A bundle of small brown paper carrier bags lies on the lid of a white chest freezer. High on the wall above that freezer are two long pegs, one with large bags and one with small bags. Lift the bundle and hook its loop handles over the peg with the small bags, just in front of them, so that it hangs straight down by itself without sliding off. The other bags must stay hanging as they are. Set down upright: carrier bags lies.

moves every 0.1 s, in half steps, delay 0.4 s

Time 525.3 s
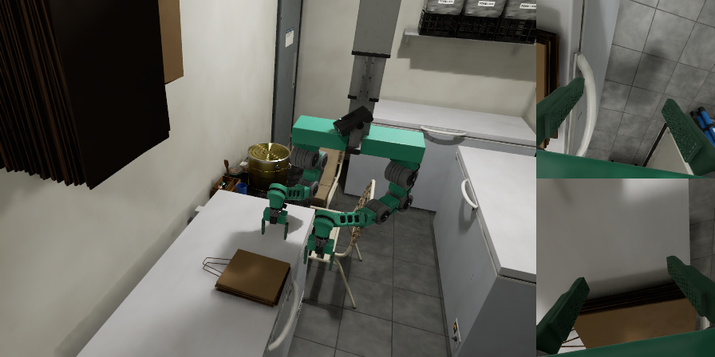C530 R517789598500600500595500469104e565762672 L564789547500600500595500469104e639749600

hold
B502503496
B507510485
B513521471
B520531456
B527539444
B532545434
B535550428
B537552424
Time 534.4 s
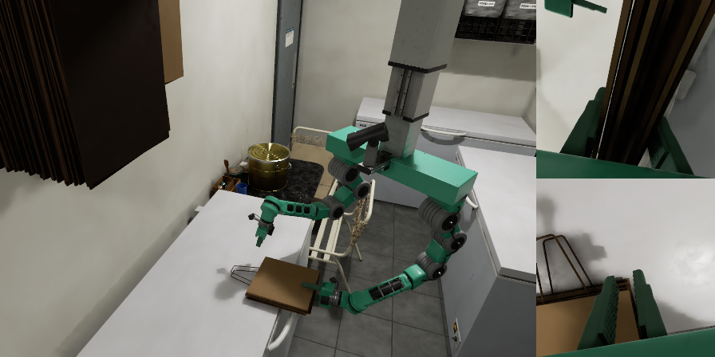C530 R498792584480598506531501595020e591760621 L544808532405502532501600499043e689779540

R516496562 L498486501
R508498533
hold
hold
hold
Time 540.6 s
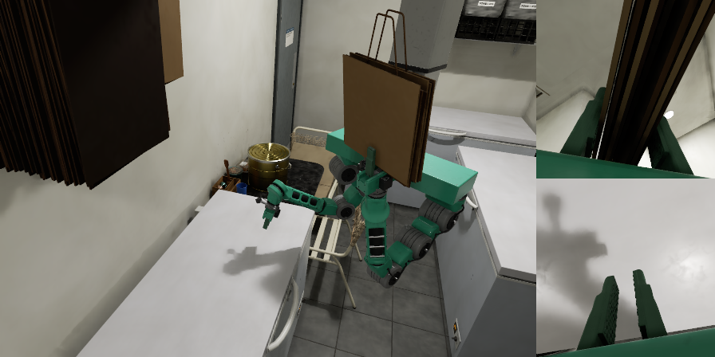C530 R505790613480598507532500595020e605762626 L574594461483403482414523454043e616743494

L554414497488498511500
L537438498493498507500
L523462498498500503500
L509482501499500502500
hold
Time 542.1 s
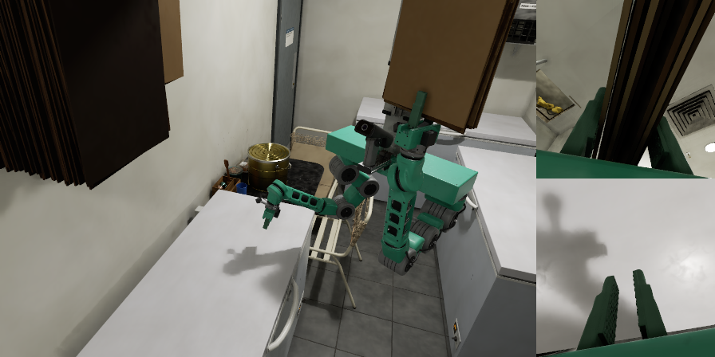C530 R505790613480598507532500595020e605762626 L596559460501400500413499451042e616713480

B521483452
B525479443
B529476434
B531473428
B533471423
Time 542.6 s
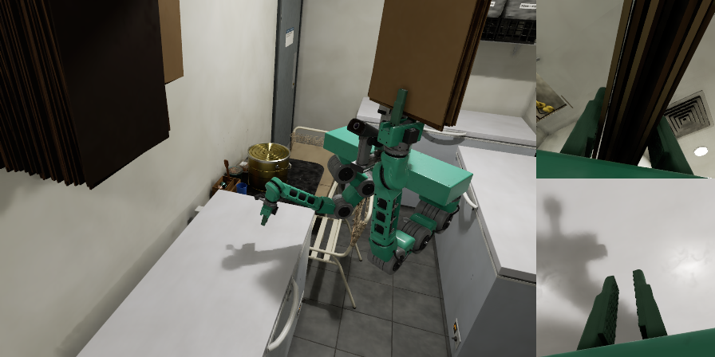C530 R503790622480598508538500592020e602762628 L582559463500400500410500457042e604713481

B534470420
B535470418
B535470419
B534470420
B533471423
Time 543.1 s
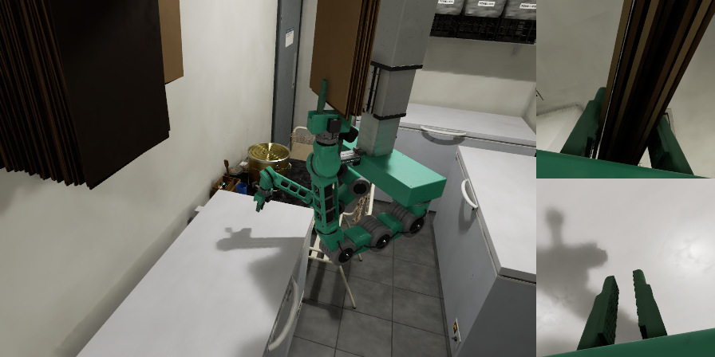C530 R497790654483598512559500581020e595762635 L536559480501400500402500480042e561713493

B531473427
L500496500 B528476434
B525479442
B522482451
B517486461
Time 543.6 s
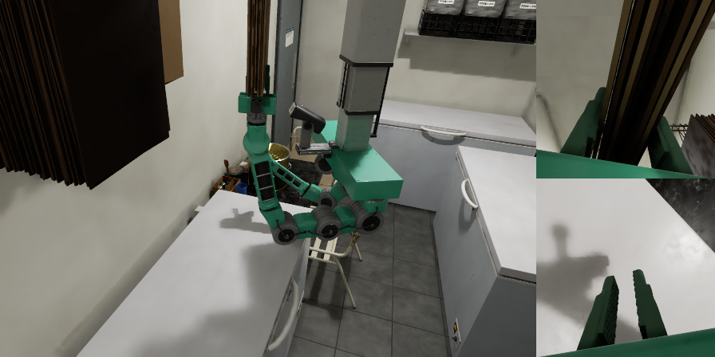C530 R500790693487598517580500560020e589762646 L488559515501400500400499509042e515713520

B513490471
B507494483
hold
hold
hold
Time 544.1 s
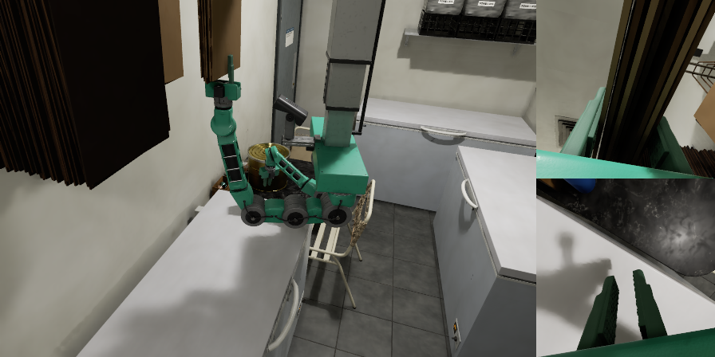C530 R509790719491598519590500543020e587762655 L461559547500400499404499529042e489713546

hold
hold
hold
hold
L490498503
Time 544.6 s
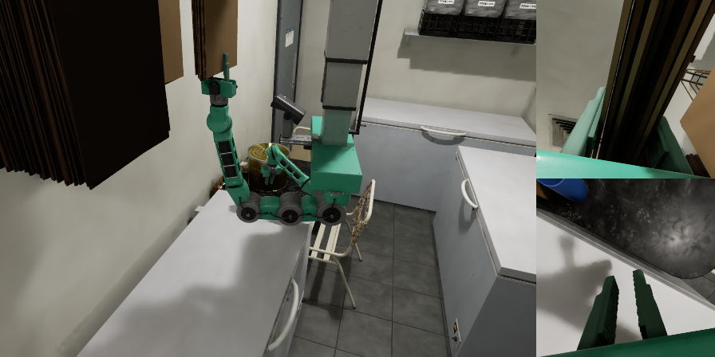C530 R511790722492598519592500540020e587762656 L458559552500400500405500532042e486713550

L479502507
L460504514
L447504518499500498500
L435504521
L431502522
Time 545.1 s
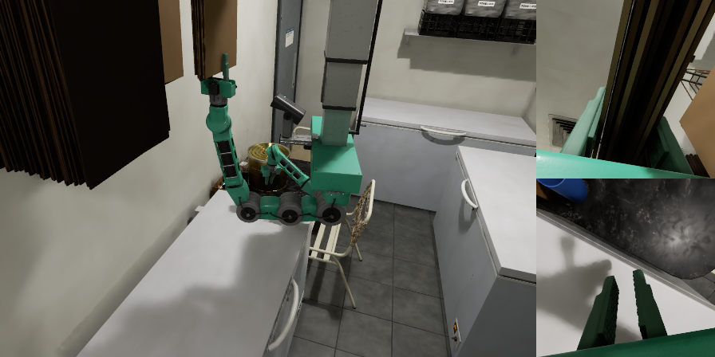C530 R511790722492598519592500540020e587762656 L457559552501400499405499532042e486713550

L432498524
L432496524499500498500
L433500521
L441502519
L450510515499500496500
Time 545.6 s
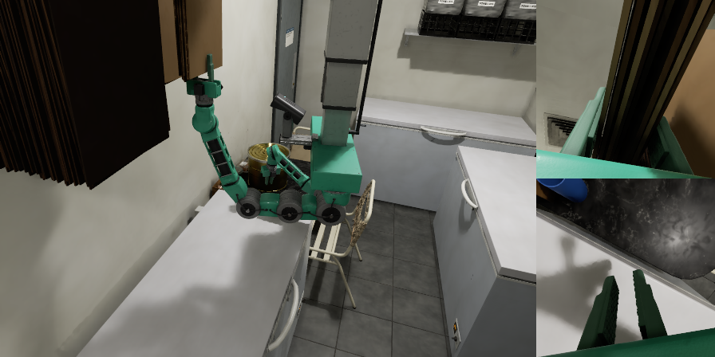C530 R511790722492598520592500540020e587762656 L443561557500400500405499532042e486710552

L460520512
L471530509499500496500
L477536508
L483534506
L487528505499500498500
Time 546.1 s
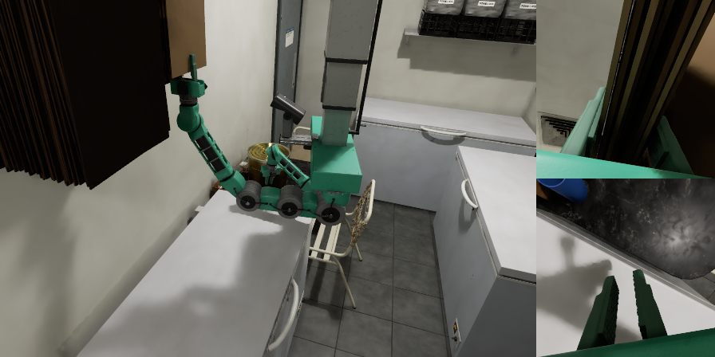C530 R511790722492598520592500540020e587762656 L429563562499400500405501532042e486702554

L488520503
L492512502
L496504501
hold
hold
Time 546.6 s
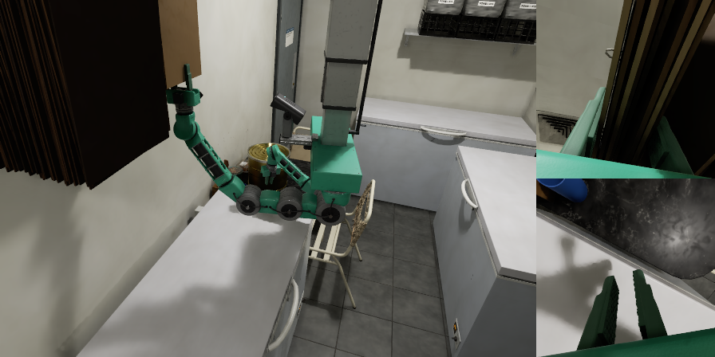C530 R511790722492598519592500540020e587762656 L424572564496400501405504532042e486707555

hold
hold
hold
hold
hold
L499496498
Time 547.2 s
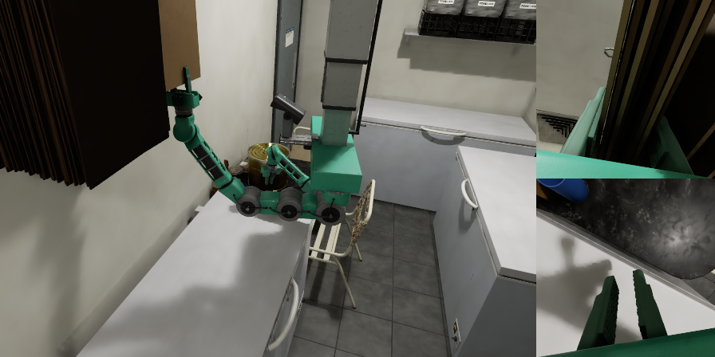C530 R511790722492598519592500540020e587762656 L423574564496400501405504532042e486709555

L499500498
L499504498
L500508500
L500508500
L500508500
L499508498
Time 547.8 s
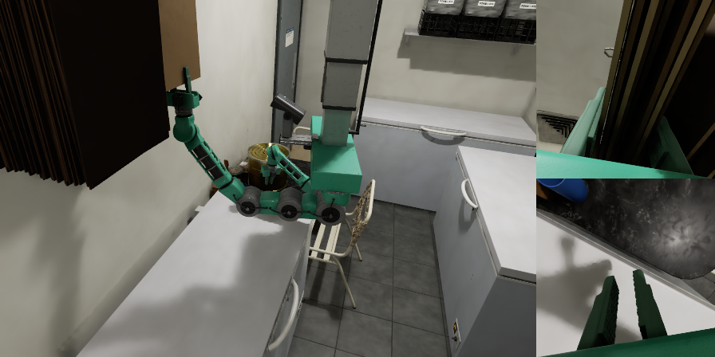C530 R511790722492598519592500540020e587762656 L423574564496400501405504532042e486709555

L500496500
L498496499
hold
hold
hold
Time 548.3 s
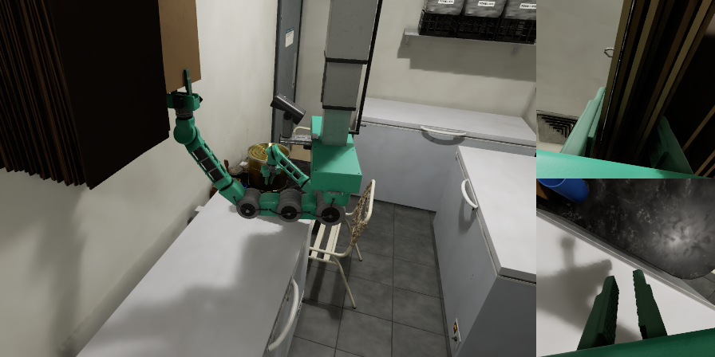C530 R511790722491598519592500540020e587762656 L423576564496400501405504532043e487712555

hold
L502500499500500500520
hold
hold
L498500501
hold
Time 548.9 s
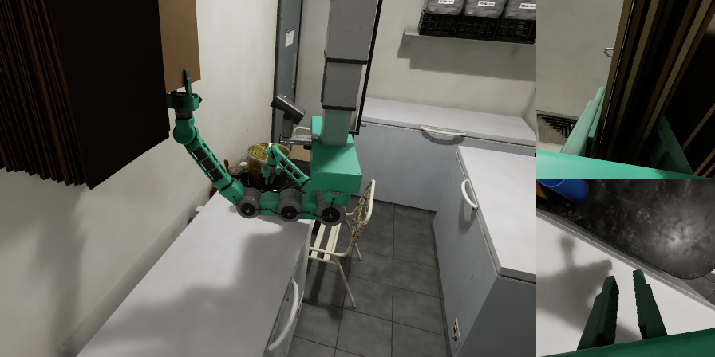C530 R511790722492598519592500540020e587762656 L423576564497400501405504532042e487711555

hold
L500502500
L500514500
L500530500
L499554498
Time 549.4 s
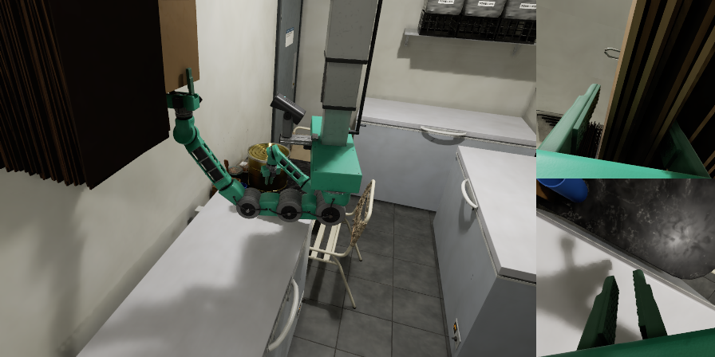C530 R511790722492598519592500540020e587762656 L423576564497400501405504532063e487711554

L504572499
L508584498
L515584496
L532582490
L551584483
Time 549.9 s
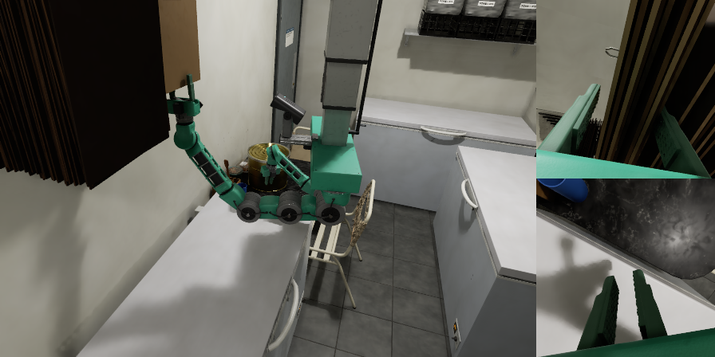C530 R511790722492598519592500540020e587762656 L423583563496400501405504532063e487716554

L566582477
L570578476
L561564480
L544548486
L525522492
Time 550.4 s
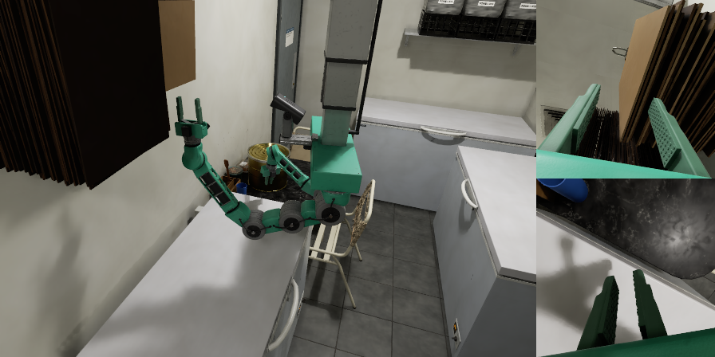C530 R511790722492598519592500540020e587762656 L431604561496400501405504532063e493737553

hold
hold
hold
hold
hold
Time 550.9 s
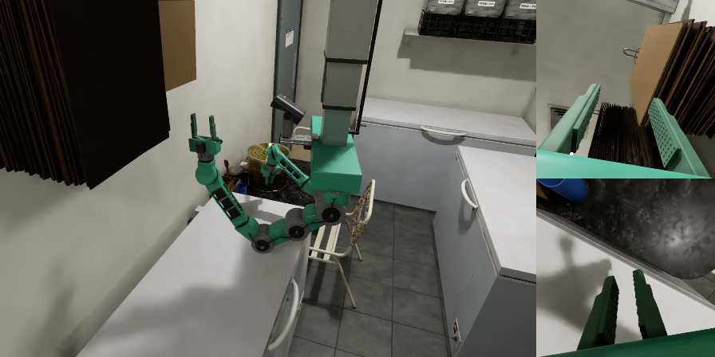C530 R511790722492598519592500540020e587762656 L442616557496400501405504532063e502754550

hold
L499502502
hold
hold
hold
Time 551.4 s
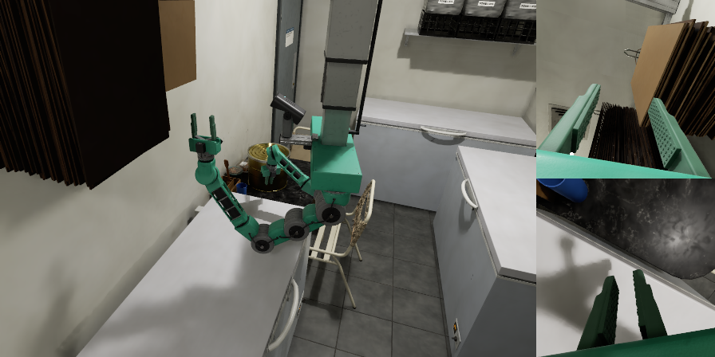C530 R511790722492598519592500540020e587762656 L442616557497400501405504532063e502754550

hold
hold
hold
hold
hold
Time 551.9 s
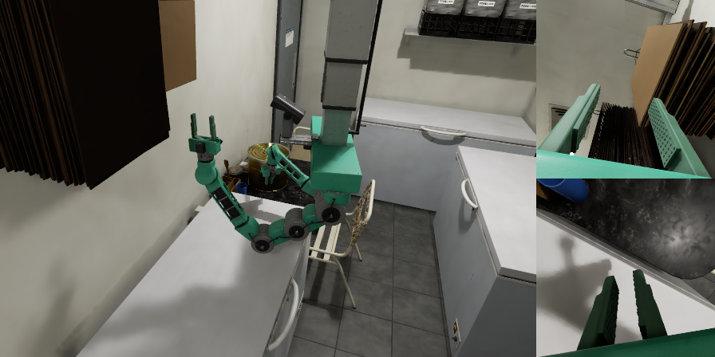C530 R511790722492598519592500540020e587762656 L442616558497400501405504532063e502754551

hold
hold
hold
hold
hold
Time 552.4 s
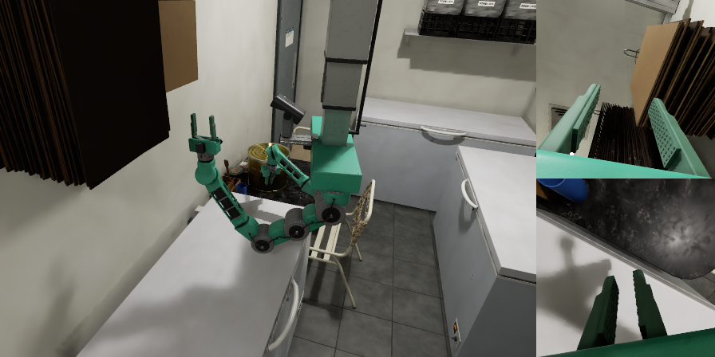C530 R511790722492598519592500540020e587762656 L442616558497400501405504532063e502754551

hold
hold
hold
hold
hold
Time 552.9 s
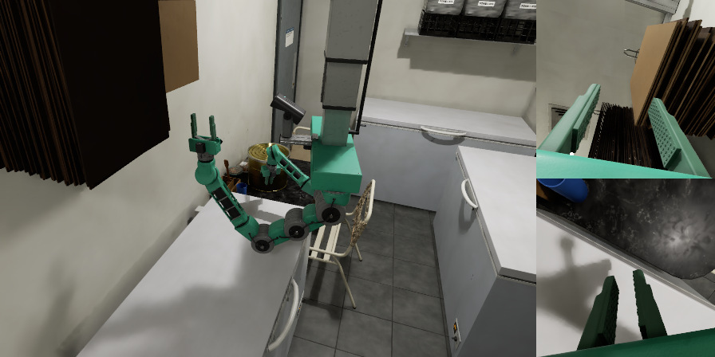C530 R511790722492598519592500540020e587762656 L442616558497400501405504532063e502754551

hold
hold
hold
hold
hold
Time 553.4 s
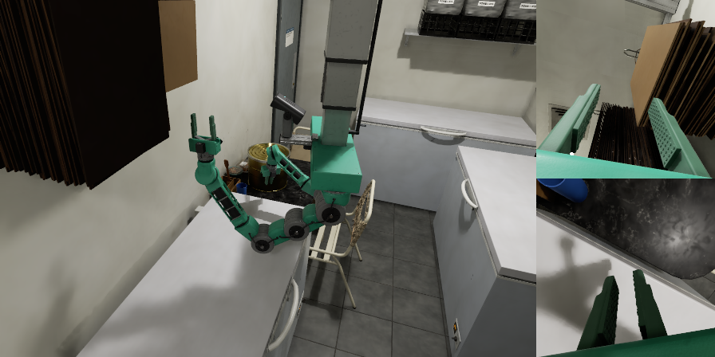C530 R511790722492598519592500540020e587762656 L442616558497400501405504532063e502754551

done
